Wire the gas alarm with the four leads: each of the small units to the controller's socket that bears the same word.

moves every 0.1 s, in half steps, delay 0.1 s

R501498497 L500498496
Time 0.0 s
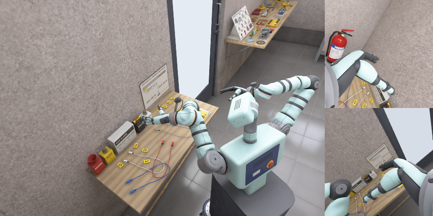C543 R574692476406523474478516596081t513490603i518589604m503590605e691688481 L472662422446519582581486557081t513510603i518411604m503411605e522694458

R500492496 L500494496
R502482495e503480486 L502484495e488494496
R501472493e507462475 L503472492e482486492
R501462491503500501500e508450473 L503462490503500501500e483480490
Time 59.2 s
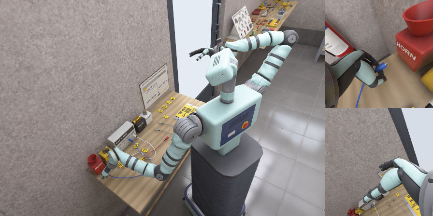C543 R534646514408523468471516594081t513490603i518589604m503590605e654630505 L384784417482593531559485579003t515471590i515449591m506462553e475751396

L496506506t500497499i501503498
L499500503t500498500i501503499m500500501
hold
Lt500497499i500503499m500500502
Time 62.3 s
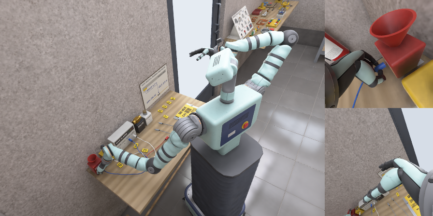C543 R534646514408523468471516594081t513490603i518589604m503590605e654630505 L375785425485594530560484579001t515469589i515449591m506462554e465746403

L495494512507500510500
L494494513504500507500
L492494515
L490494516
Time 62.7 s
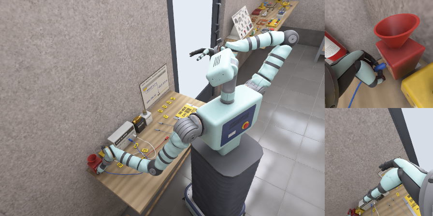C543 R534646513408523468471516594081t513490603i518589604m503590605e654630505 L374785426478591535559484579000t514469589i515449591m506462553e467747402

L490492516
L492492515
hold
hold
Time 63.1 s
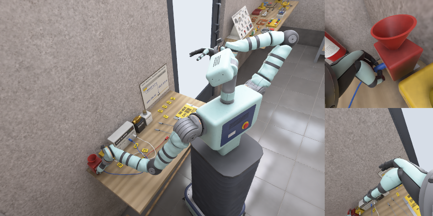C543 R534646513408523468471516594081t513490603i518589604m503590605e654630505 L373786427478591535559484579000t513469589i515449591m506462553e466746403

hold
hold
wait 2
L500494506t502489495i502512494
L504496501t500501500i500501500
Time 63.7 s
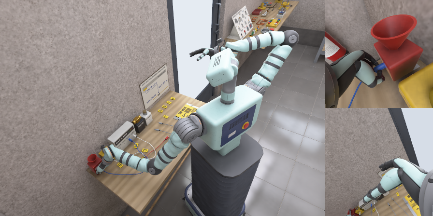C543 R534646513408523468471516594081t513490603i518589604m503590605e654630505 L373786427478591535559484579000t513469589i515449591m506462553e466746403

L504496501500500500500i500499500
L503496501t499502500
Li500499499
L502494499t500503500i500499500
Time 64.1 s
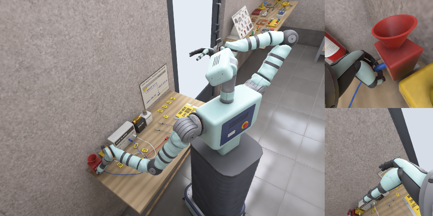C543 R534646514408523468471516594081t513490603i518589604m503590605e654630505 L373786427478591535559484579004t513471589i515446592m506462553e467747402

L504478499t500510500i499493499m500501503
L506458498498504501500t500509501i499492499m500501506
L512450492498512501500t500507501m500501506
L519448486499520503500t501503501i500499500m499500505
